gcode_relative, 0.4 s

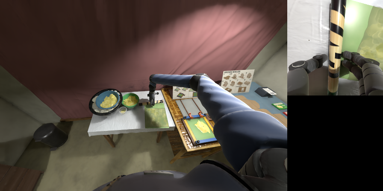R 885 -228 14, 0 0 -100, -100 -3 0, 45, tips 0 -35 176, 15 33 178, -15 33 178. Base. Camera 139 -18 935, 69 -11 -72, -16 -99 0

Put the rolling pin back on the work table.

G91 G1 X-6.2 Y-2.5 Z43.0 A0.0 B0.0 C0.0 S45.5
